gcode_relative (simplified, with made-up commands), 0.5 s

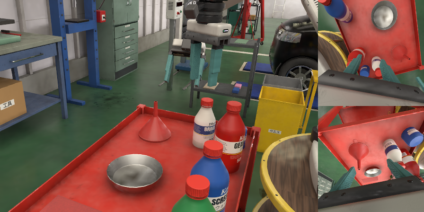R 592 -159 1037, -3 57 -82, -100 -5 0, 96. L 474 29 1118, 0 0 -100, 86 -51 0, 56. Camera 307 751 1344, 34 -85 -39, -92 -39 3

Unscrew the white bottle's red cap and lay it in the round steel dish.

T1 G91 G1 X-21.3 Y22.3 Z-38.9 A11.6 B0.9 C31.1 S96.0
T2 G91 G1 X4.0 Y-61.1 Z-36.0 A0.0 B0.5 C-40.2 S56.0
